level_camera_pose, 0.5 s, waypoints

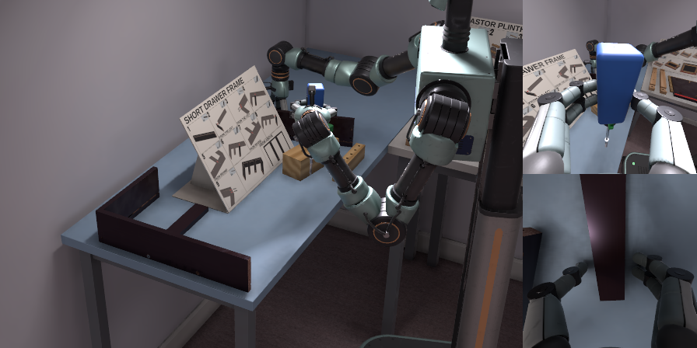R 65 1253 2499, 0 100 -1, -29 1 96, 64, tips 0 -41 145, 12 40 146, -12 40 147. L 139 945 1948, 8 23 97, 100 0 -8, 35, tips 0 29 146, 12 -23 144, -12 -23 144. Base. Camera 1270, 0 51 86, 100 0 0
R516813875500600499471501596064t500500500i500500500m500500500 L535736737508523597600500492035t500500500i500500500m500500500 B500500500

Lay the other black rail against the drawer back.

R516813875500600499471501596046t500510500i500491500m500491500 L535736737508522597600500492020t500460482i500532484m500532483
